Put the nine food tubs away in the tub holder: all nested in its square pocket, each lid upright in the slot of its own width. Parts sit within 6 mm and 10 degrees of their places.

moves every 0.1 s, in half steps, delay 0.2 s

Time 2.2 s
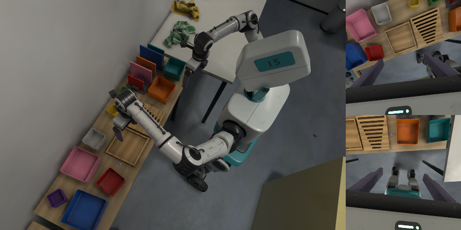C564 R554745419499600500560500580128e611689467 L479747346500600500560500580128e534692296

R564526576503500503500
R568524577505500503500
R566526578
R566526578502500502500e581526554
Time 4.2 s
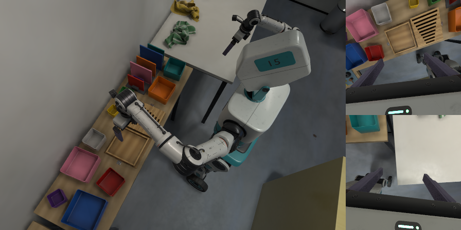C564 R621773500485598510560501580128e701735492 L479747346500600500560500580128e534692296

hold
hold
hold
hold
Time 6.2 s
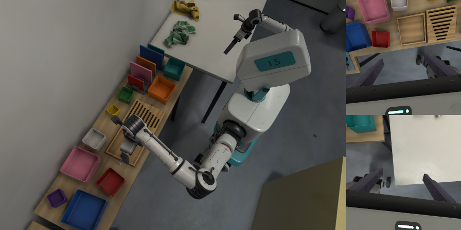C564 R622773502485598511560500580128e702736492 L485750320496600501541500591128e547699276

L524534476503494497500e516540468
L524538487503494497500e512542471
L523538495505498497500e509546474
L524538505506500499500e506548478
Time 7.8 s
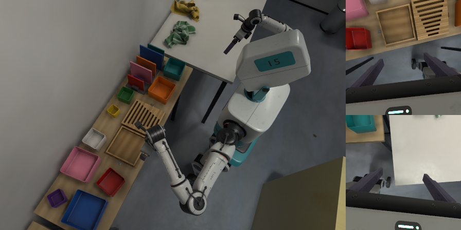C564 R622773502485598511560500580128e702736492 L502774335493599512551493586128e543733266

L508500527499508506500e482506512
L507498521499508506500e485504507
L506498517499508506500e489502506
L505496515499506504500e490502508
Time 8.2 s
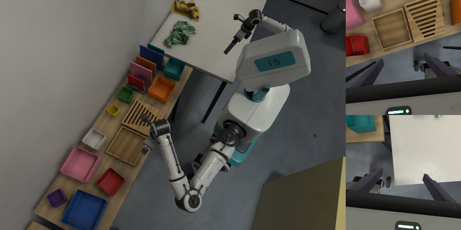C564 R622773502485598511560500580128e702736492 L504774341488599512557497582128e540735269

L504498511499504504500e491502506
L502498508
hold
hold
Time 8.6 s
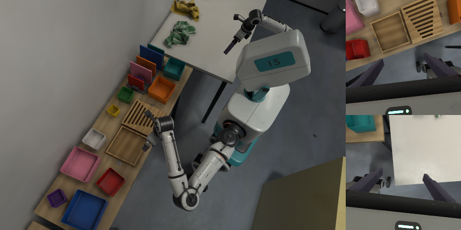C564 R622773502485598511560500580128e702736492 L505773343485598511559500580128e538735270

hold
B499500503
B498500510
B496500519
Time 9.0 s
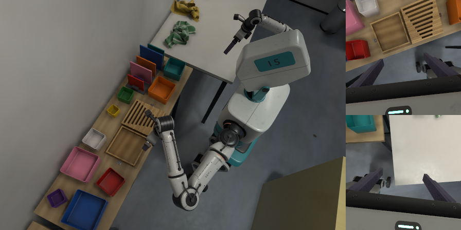C564 R622773502484598511559500580128e702736492 L505773343485598511559500581128e538735270

B494500529
B491500538
R498500500 B490499546
L502500498 B488499554
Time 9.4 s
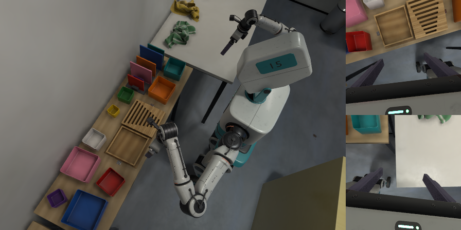C564 R613773499484598510552500585128e693736496 L510773331484598510552500585128e549735260

B487499561
B485499566
R500498498500498500500 L500500498 B484499571
B484499575
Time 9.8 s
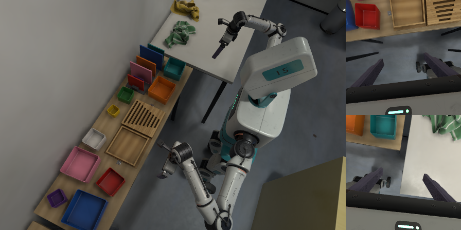C564 R595773490482598507536500593128e674736502 L525773306482598507535500594128e577735244

B484499577
B483499578
R500500500 B483499578
B483499577
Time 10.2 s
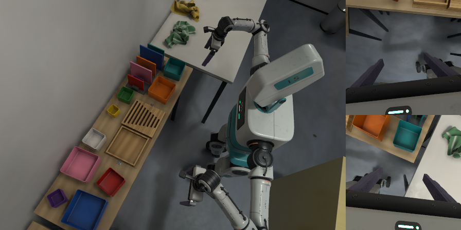C564 R574773474481598502512500599128e648736505 L550773278481598503512500599128e615735231

B484499575
B484499571
B485499566
B487499561
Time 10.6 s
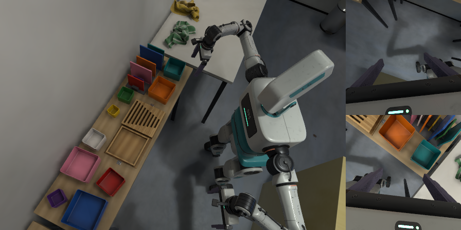C564 R558773454481598498488500599128e623736501 L580773258481598498489500599128e655735227

B489499554
B490500546
L499500502 B491500538
R502500501 B493500530
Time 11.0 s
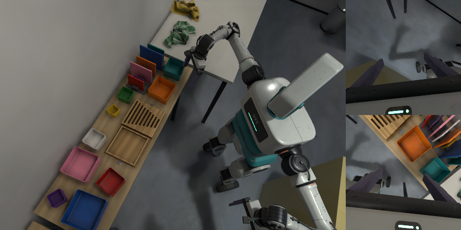C564 R550773437482598495472500596128e606736495 L605773248482598495472500596128e684735230

B496500520
B498500510
R499500501500502500500 L497502500 B502500507
B510500515
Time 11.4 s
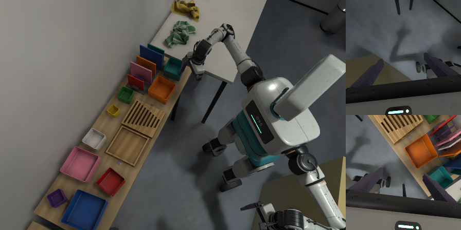C564 R548773431482598493465500594128e600736492 L615773245482598494466500594128e695735233

L497500500 B521500530
L497502497 B530501545
R496502496 B538502557
B542503564
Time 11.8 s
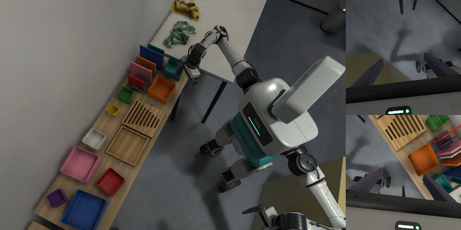C564 R535773418483598492458500591128e582736483 L618773239483598492458500591128e698735233

L502500499 B544503567
R499500498500498500500 B543502565
B539502559
R501500502 B532502549
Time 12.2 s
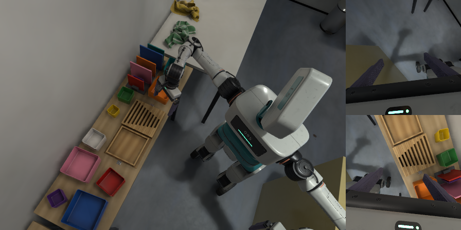C564 R510773382485598489440500580128e542736456 L628773224485598489440500580128e708735235

B523501537
R503498503 L501500502 B513500521
B505500506
R502500506498502501500 L499498503 B502500493
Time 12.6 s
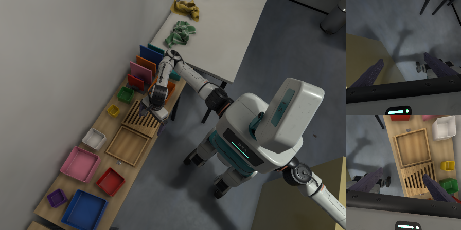C564 R499773360487598487431500572128e522736437 L635773217486598487431500572128e713735237

B505500484
B509500477
R497500499 B513500469
L497500499 B517500461
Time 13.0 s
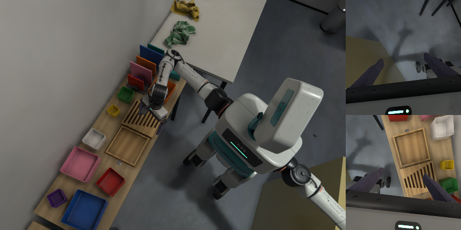C564 R498773365485598487435500576128e525736440 L627773215486598488434500575128e706735232

B520499454
B522499448
R498502501 B524499441
L498500501 B526498435
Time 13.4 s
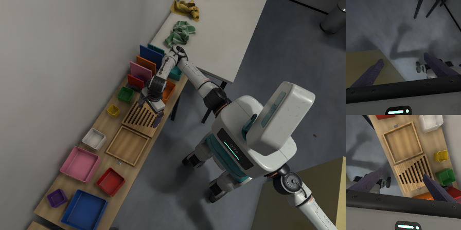C564 R495773377484598489446500584128e533737448 L602773211484598490445500584128e682735217

L498500501500502500500 B528498431
B530498428
R501500501 B531498424
B531498422
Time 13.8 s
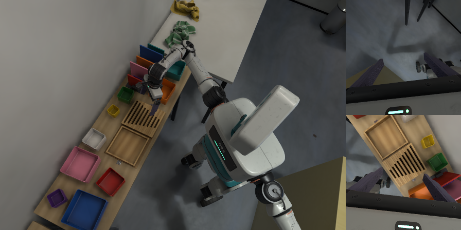C564 R495773398482598493465500594128e547737459 L564773213482598494465500594128e643735201

L499500501 B532497421
B532497420
B532498421
B532498422
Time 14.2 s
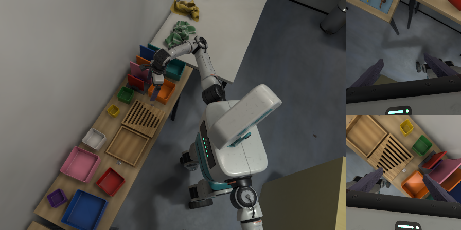C564 R500773421481598498489500599128e565737467 L521773224481598498489500599128e595735193

R500500500 B531498425
L500500500 B529498428
B527498432
B525498437
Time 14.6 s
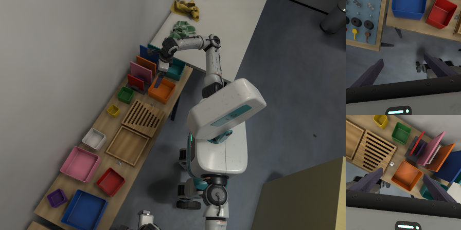C564 R509773441481598502513500599128e584737471 L484773245482598503513500599128e549735197

B523499443
B521499449
B518499456
R500500500 L502498498 B515500463
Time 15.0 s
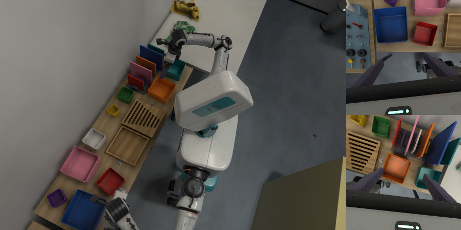C564 R520773454481598506530500595128e599737470 L460773266482598506531500595128e515735208

B512500471
R498498498 B509500479
B505500488
L500500498
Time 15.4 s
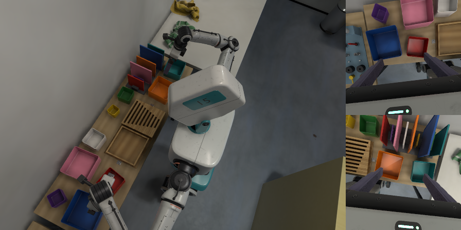C564 R526773460482598507539500592128e606737469 L449773279483598508540500592128e498735215

R500500498
L502500498500498500500
hold
hold
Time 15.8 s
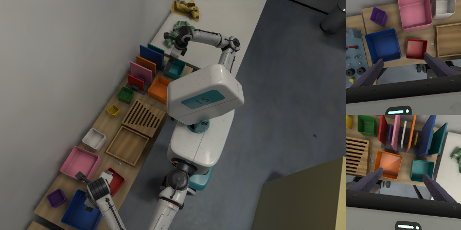C564 R526773461482598507540500592128e606736469 L448773279483598508540500592128e497735216

hold
hold
E490505
E465517
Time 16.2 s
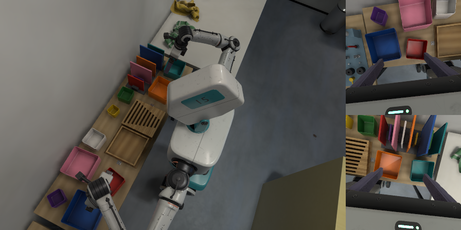C564 R526773461482598507540500592128e606736469 L448773279483598507539500592128e497735216

E435532
E415542
E415542
E437531
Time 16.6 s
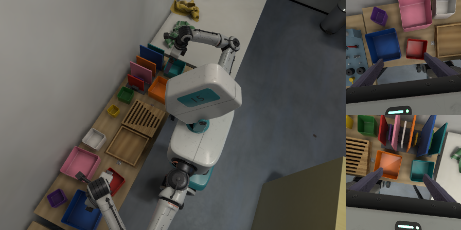C564 R526773461482598507540500592128e606736469 L448773279483598507540500592128e497735216

hold
hold
hold
hold
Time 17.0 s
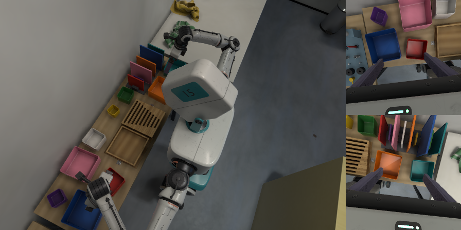C564 R526773461482598507540500592128e606736469 L448773279483598507540500592128e497735216

hold
hold
L499502498500500500477
L493508494499500498500
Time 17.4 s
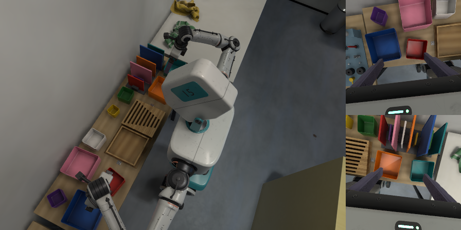C564 R526773461482598507540500592128e606736469 L448773279483598507540500592128e497735216

L486518489498498496500
L476532482498498495500
L466542474498498495500
L458552466497496493500
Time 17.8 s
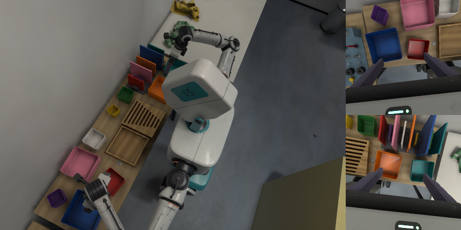C564 R526773461482598507540500592128e606736469 L445777277486599506539500592112e497735216

L451562461496496491500
L449566460495496489500
L449564460495496489500
L456556465494498492500
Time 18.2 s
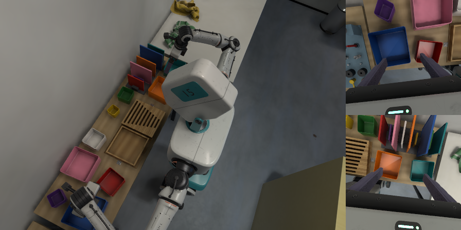C564 R526773461482598507540500592128e606736469 L435790269494600503536499593105e494737217

L463546471496498495500
L473532479498498496500
L483522486498498496500
L490510493
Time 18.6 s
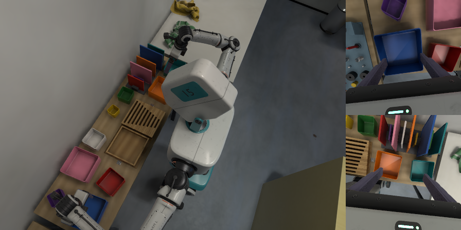C564 R526773461482598507540500592128e606736469 L426801262500600501535499594105e489739220

hold
L500500500
hold
L500502500
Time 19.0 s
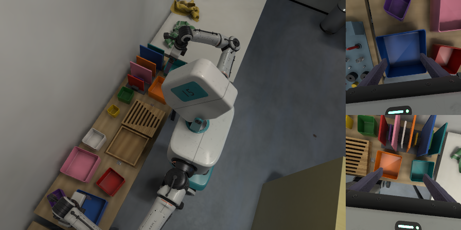C564 R526773461482598507540500592128e606736469 L425802261500600500534500594105e488740221

L500512500
L500526500
L503540501
L503548501
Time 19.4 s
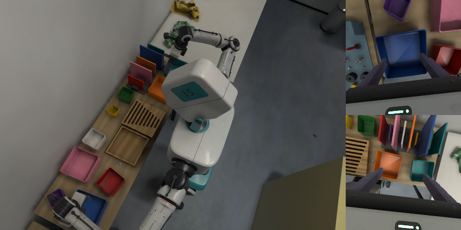C564 R526773461482598507540500592128e606736469 L425805261500600500534500594105e488740220

L500542500
L500534500
L500532500
L500530500
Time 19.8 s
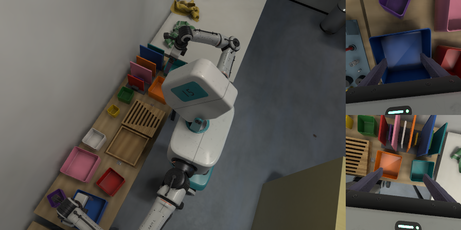C564 R526773461482598507540500592128e606736469 L426815261500600500534500594105e488741221

L500528500
L500524500501500502523
L500516500
hold
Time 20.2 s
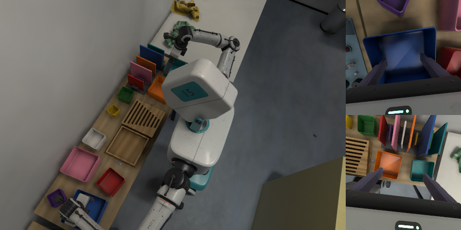C564 R526773461482598507540500592128e606736469 L425821261500600500534500594105e488742221

hold
L500500500
hold
hold
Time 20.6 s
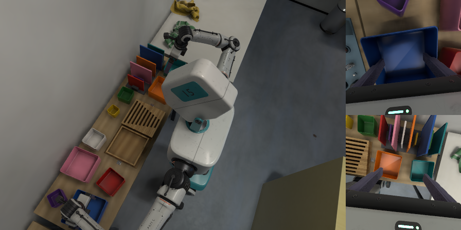C564 R526773461482598507540500592128e606736469 L426822261500600501534500594122e488742221

hold
hold
hold
hold
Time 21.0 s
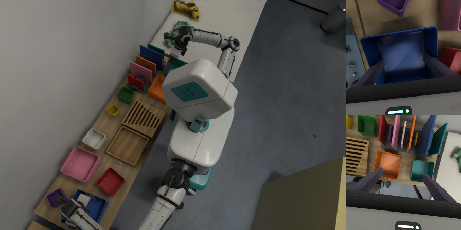C564 R526773461482598507540500592128e606736469 L426822261500600501534500594122e488742221

hold
hold
hold
hold
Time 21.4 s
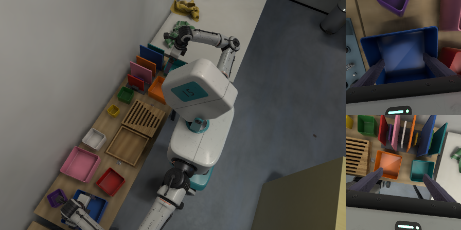C564 R526773461482598507540500592128e606736469 L426822261500600501534500594122e488742221

R497512493499500498463 L500488500
R491528484498502496500 L500470500
R487546475497504493500 L498448501
R482562466495504489500 L501430502
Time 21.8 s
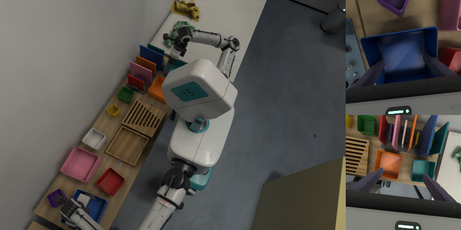C564 R525776459484598507540500591128e605736469 L425819261500600501534500594122e488742220

R476576456494506487500 L505416511
R471584452492506488500 L510412522
R474578457493506490500 L523426545
R479566463494506492500 L533448566499502498500
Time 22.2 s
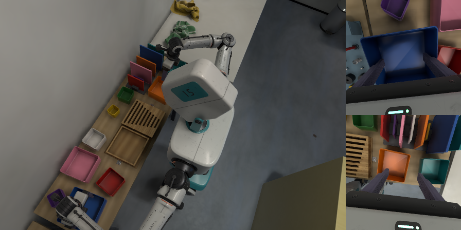C564 R520792450494600503544500590091e595733472 L427801263499600500534500594122e489740220

R485550472495504494500 L541472580e473500517
R489532481498502495500 L545492589500504500500e472500520
R494514492e485492500 L547502593e470502525
R498504496 L547506593502502499500e462508533
